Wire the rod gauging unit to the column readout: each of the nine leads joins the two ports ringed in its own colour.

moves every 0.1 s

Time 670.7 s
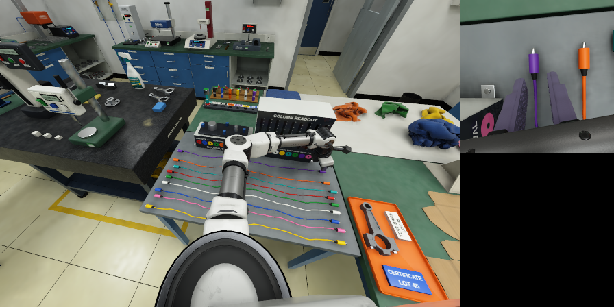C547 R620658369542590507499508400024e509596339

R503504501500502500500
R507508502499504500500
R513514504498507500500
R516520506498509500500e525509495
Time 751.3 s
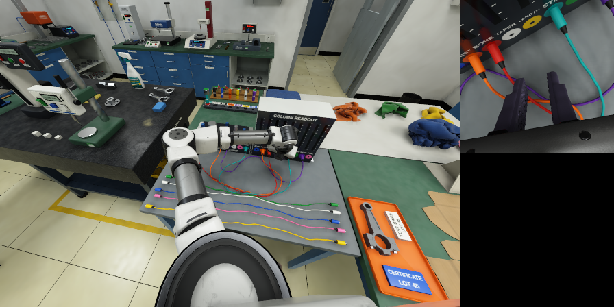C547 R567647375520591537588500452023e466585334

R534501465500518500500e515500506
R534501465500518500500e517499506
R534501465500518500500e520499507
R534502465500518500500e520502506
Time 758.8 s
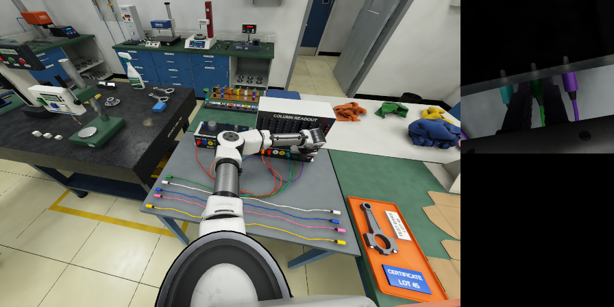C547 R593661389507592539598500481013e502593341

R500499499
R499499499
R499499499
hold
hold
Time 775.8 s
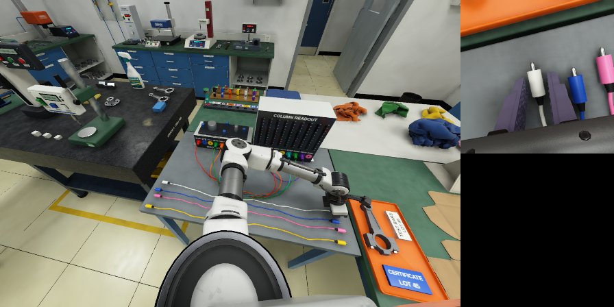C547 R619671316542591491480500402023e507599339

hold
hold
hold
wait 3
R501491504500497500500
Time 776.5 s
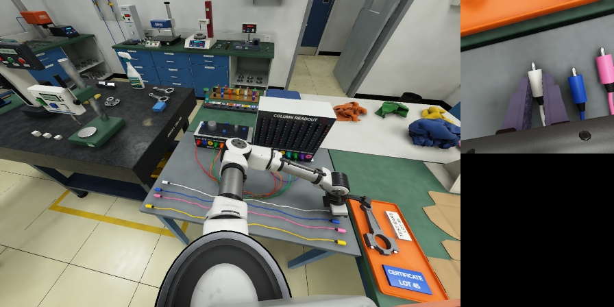C547 R619671316542591491480500402013e507599339

R502479508500493500500e499485503
R502465514500488500500
R502458521500484500500
R500463531500482500500
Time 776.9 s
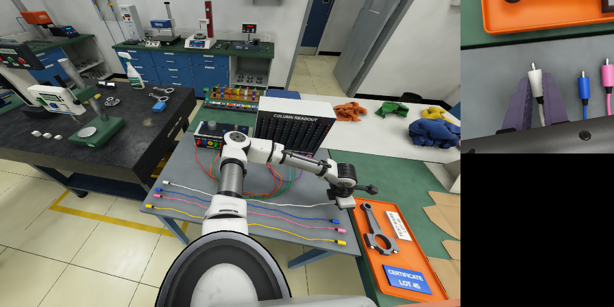C547 R620658322543590498497500400013e506592340

R498474540500481500500e494483502
R496486548500480500500e496489501
R493494551500480500500e494494500
R486498548500481500500
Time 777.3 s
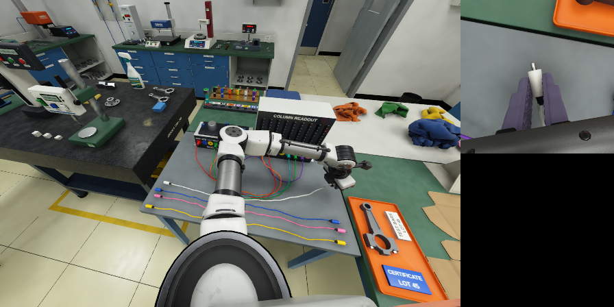C547 R618651341541591510526499403013e504588341

R479499543501481500500
R472499538501480500500
R466499534500480500500e478494500
R461500529500481500500
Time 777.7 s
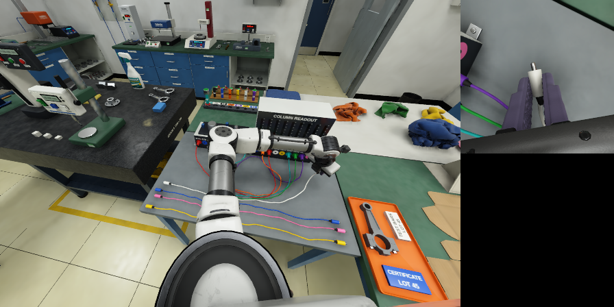C547 R607650358536591522553500415013e495587341

R457500526500481501500
R454499523500481501500
R452501521500481500500e465498493
R450501520500480500500e466497492
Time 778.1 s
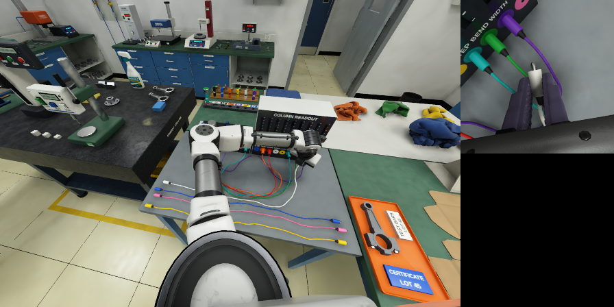C547 R588650369529591531574500433013e481586339

R450502520500480500500e468498491
R454506521500481501500e475502492
R461510523500481501500e483503494
R474517523500483500500e493507497
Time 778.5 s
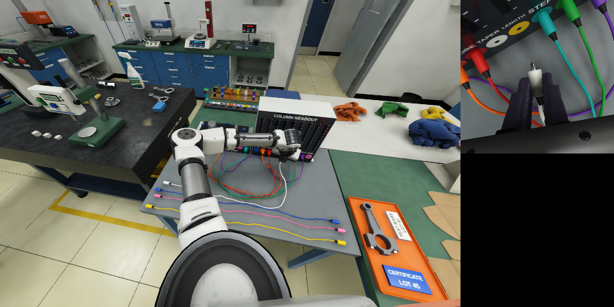C547 R568652378518591538590500457013e470586335

R485521522500486500500
R495520516500490501500
R500515510501494501500
R501507505501497500500
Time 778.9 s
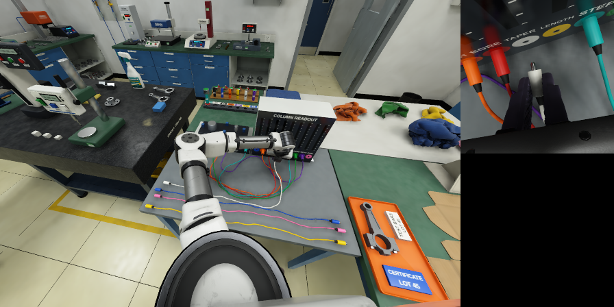C547 R565660385511591540596500472013e472591336

hold
hold
R502499506499496500500
R504498512499492500500
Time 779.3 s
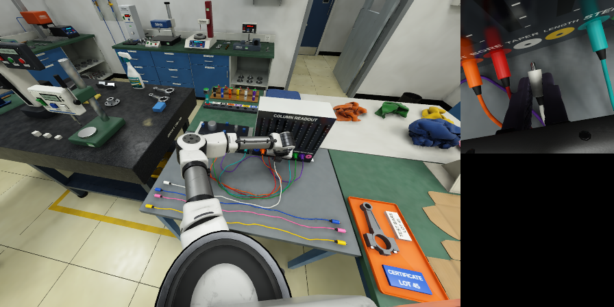C547 R565661387510591541597500476013e474592336

R504498513500494500500
R503499512
R502499515
R503500516e510499503
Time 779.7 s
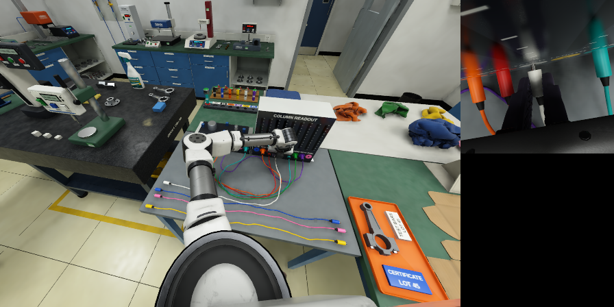C547 R567660392508591540598500481013e478592337

R502500514e506496502
Re503499501
R500499504
R499499500
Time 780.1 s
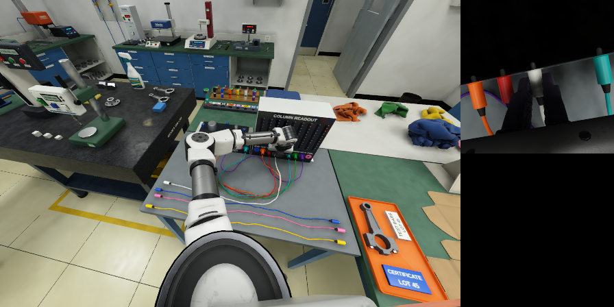C547 R567661394507592539598500481013e479592338

R499499499502500499500
hold
hold
R500500500
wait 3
R500500500500500500511
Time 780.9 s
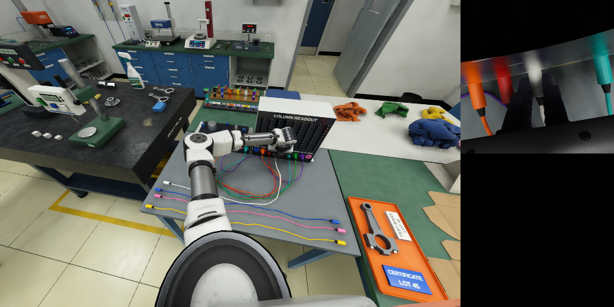C547 R567661393508591541598500481013e478592337

hold
hold
hold
hold
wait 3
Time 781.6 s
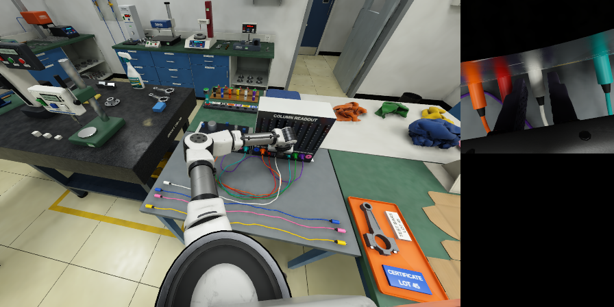C547 R567661393508591541598500481024e478592337

R498491494500498500500
R495482487500495500500
R488473480500491500500
R479469475500488500500e483483496
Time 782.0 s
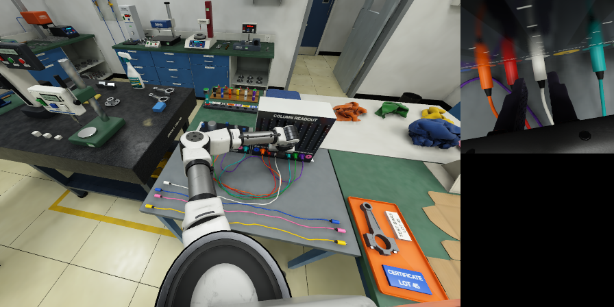C547 R564654388506591541599499488024e475589337

R465476477500486501500e471484491
R453487480500486500500e464490486
R446496484499486500500e461497482
R445500486499487500500e460498479
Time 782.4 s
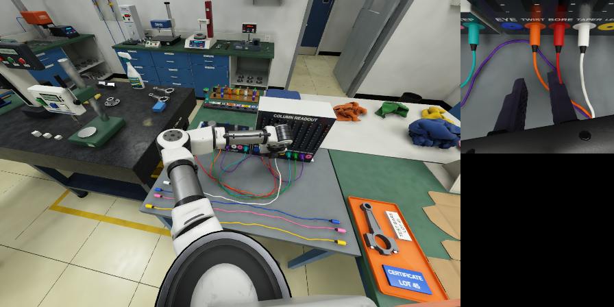C547 R546647380497591542600500508024e460585331

R445502487500487500500e460498476
R444502487500487500500e462499474
R444501487499487501500e463500472
R445502487499487501500e466499471
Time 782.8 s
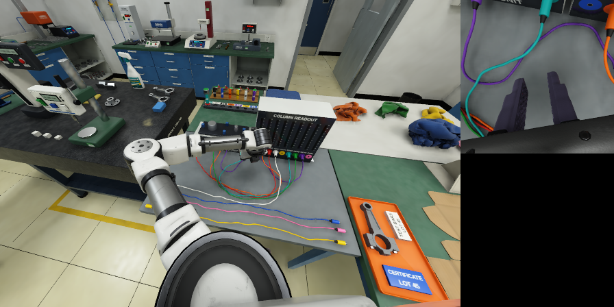C547 R522647374489591540596500527024e443584320

R446501487500487500500e467498468
R445501486500487500500e469498466
R445501486500487500500e469497463
R446501487500487500500e474497464
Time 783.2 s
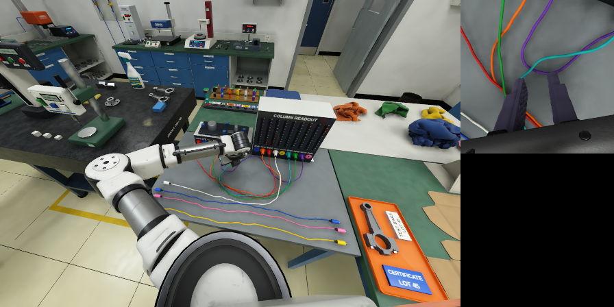C547 R499648369482591538589499545024e429583305

R446500487500487501500e475497462
R446501486500487501500e477497461
R445502486500487500500e480497460
R445501486499487500500e482497460
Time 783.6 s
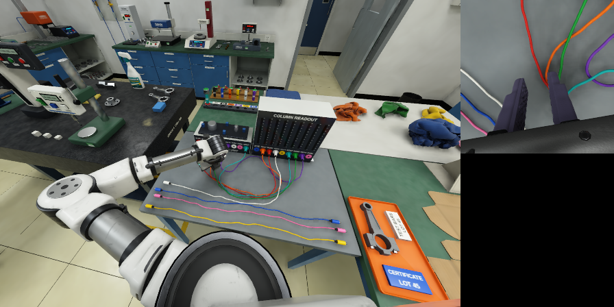C547 R478648364475591534580499559024e419582288

R446500487500487500500e485498460
R447501486500487500500e488497463
R446501486500487501500
R446502487500487501500
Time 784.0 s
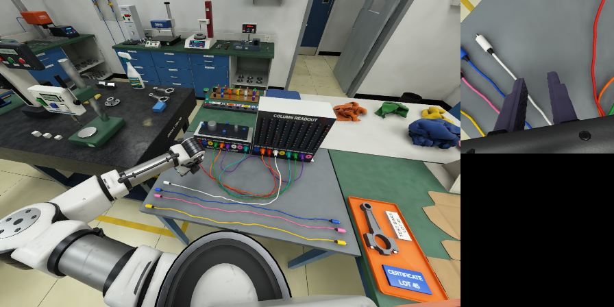C547 R452649357469591528566500575024e413581271

R447509490500486500500e495502473
R451517493500485500500
R462524497500486500500
R474528501500488501500
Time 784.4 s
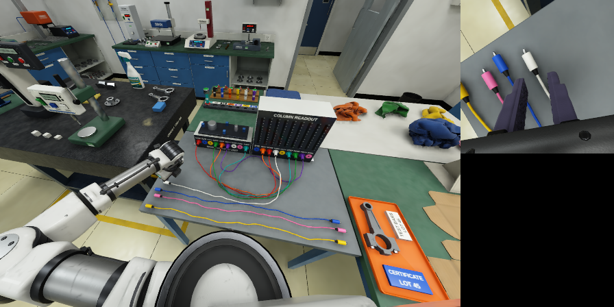C547 R431655354464591521548499587024e412584262

R485524503500491501500
R492516503500495500500e502507507
R496507502500498500500
hold
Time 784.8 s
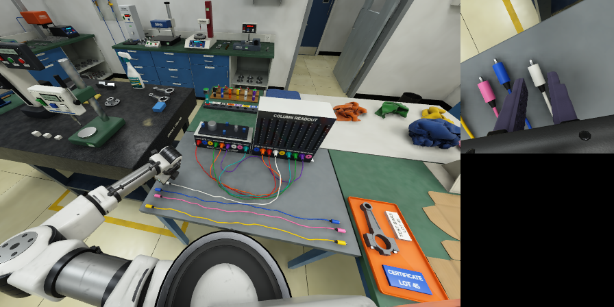C547 R427663355461591517540500591024e413589264

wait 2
R500500500
R500500500500499500500
R499502500500497500500
R499504500500496500500
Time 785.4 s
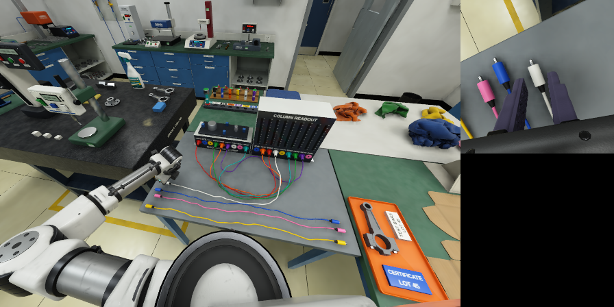C547 R426663355461591517539500592024e413589265

R497506500500492500500
R496508500500490500500
R497513501500491500500
R497516501500493500500
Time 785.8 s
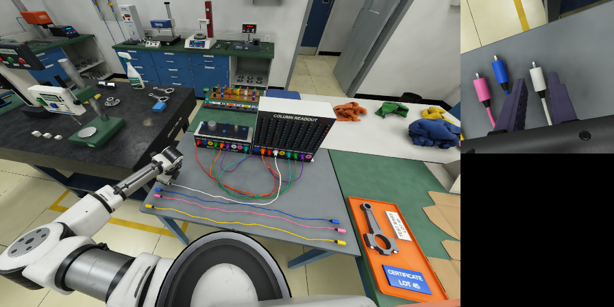C547 R425667356460591512527500596024e413593267

R498514500
R498510500
hold
R500502500
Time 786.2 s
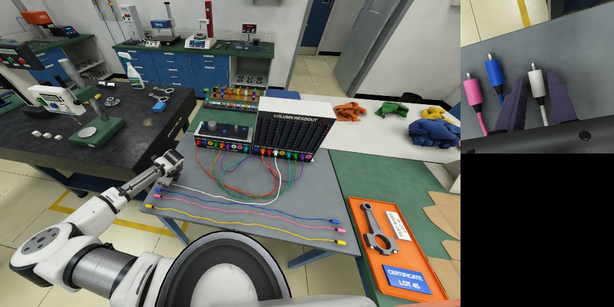C547 R424671356459591510524500597024e414596268

hold
R500500500500500500476
hold
hold
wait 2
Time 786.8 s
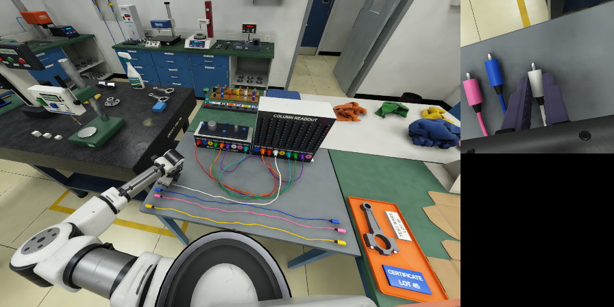C547 R424671356459591510524500597014e414596268

hold
hold
hold
R503491501500503500500e499490502
R506480504500507500500
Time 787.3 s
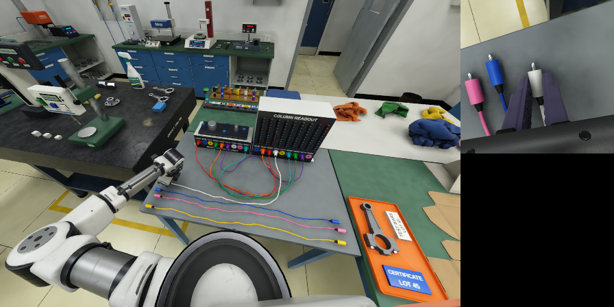C547 R425669356459591512527500596013e414594268

R511467507500511500500
R516460509500515500500
R525463513499518500500e499477505
R532473516499518500500e502482514
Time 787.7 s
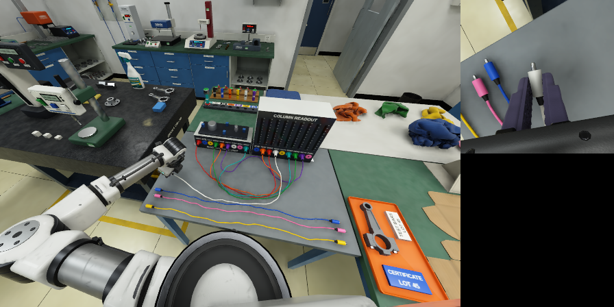C547 R434653361463591520548500587013e413586269

R539485519500519500500e504491518
R543495519500519500500e506497522
R545498520500519500500e507498525
R546499520500519500500e508501525
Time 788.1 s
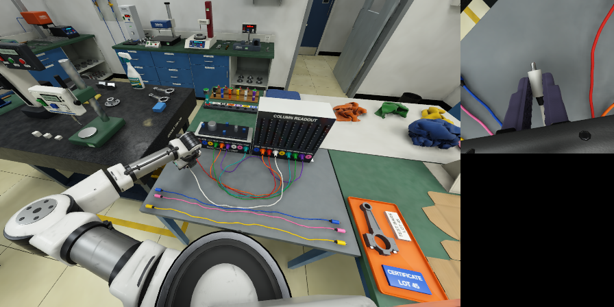C547 R452651369470591529571501571013e415583278

R546499521500519499500e510501527
R546499520500518499500e510501526
R546499520500518500500e512501527
R546499520501519500500e515501529
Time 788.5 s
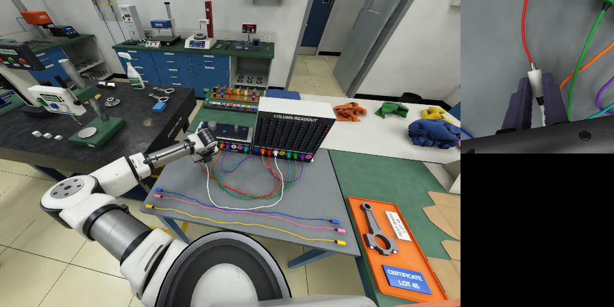C547 R473651377479591537587500548013e420584290

R546499520501519500500e515500527
R546499519500519500500e516502527
R546499519500519500500e518501527
R545500519500519499500e519501527
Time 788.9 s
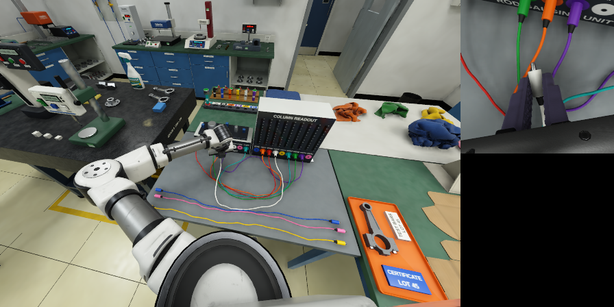C547 R492650385490591541598501522013e427584302

R542504520500519499500e519503524
R537510522500518500500e518507522
R527516522500516500500e517509518
R517523520500513500500e512513512
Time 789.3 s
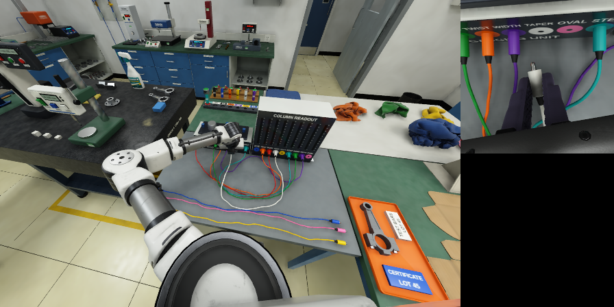C547 R506655394501591542600500497013e436587312

R508518516501509500500
R504514509501506500500
R501507504
R500503501500501500500
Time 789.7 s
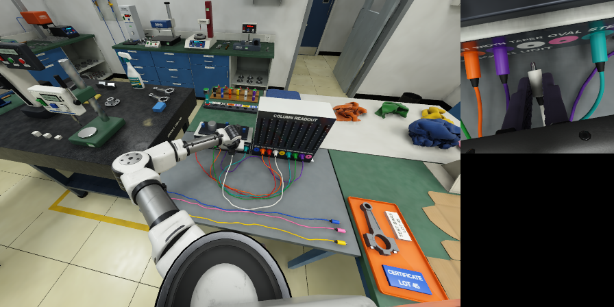C547 R508660398504591542599500489013e438590315

hold
R500499500
hold
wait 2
R500499501
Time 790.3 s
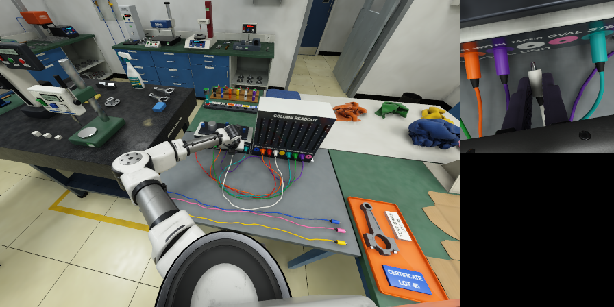C547 R508660398504591542599500489013e438590315

hold
R500500500
hold
hold
R501501505499504500500
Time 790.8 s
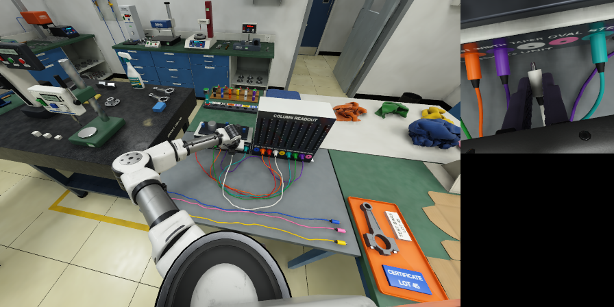C547 R508660398505591542599501488013e438590315

R501501510499508500500
R501501512499507499500
R502501512
R502500514500500500500
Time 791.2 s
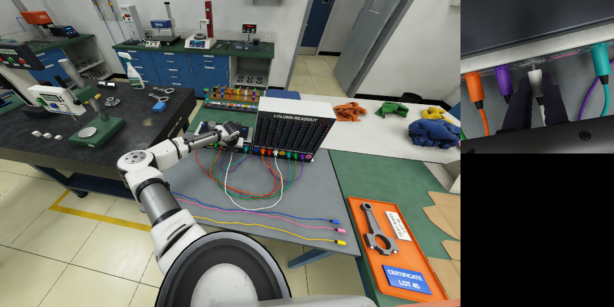C547 R509661403508591540598499481013e440590316

R503500516
R503499514
hold
R500500504e498496499
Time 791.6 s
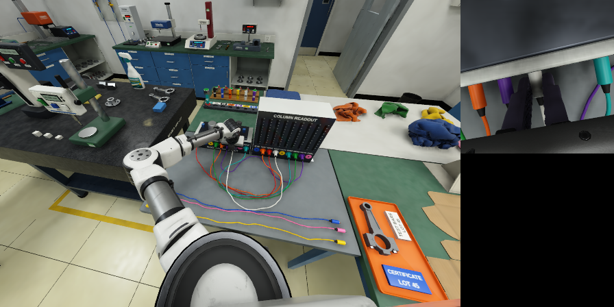C547 R509661406507592538598500481013e443591319

R500500500e495497496
R500500499
hold
hold
R500500499500500500511
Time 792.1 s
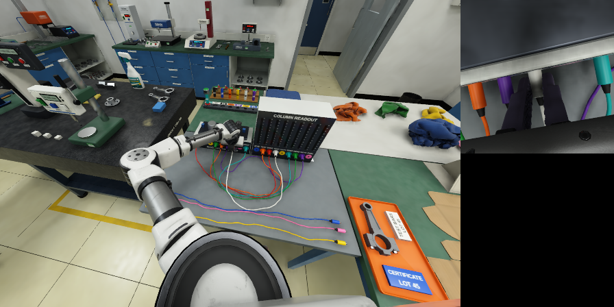C547 R509661405508591540598500481013e442590318

hold
hold
hold
hold
hold
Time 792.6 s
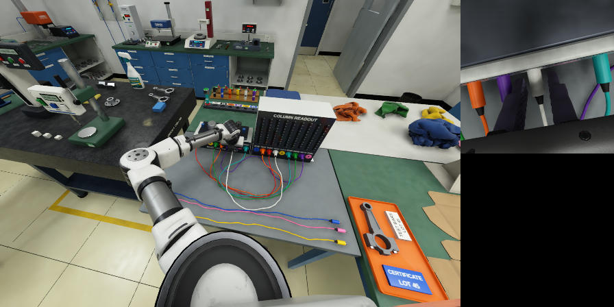C547 R509661405508591540598500481024e441590318

hold
hold
R499491495500498500500
R496482488500495500500
R489472478500491500500
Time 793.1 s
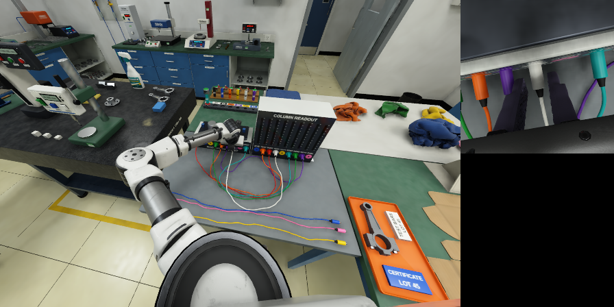C547 R508657402506591541599500484024e440588316

R481469470500486500500e479481480
R470477467500483500500e476481475
R462488468500481500500
R456497470500480500500
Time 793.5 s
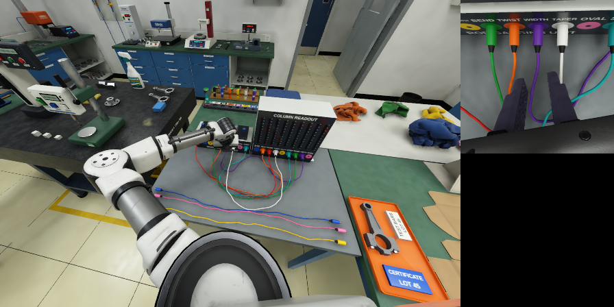C547 R499647391498591542600500504024e430581306

R454500471500480500500e477498467
R453502470500481500500e479498466
R454501470500481500500e481498465
R454502470499480500500e482499465
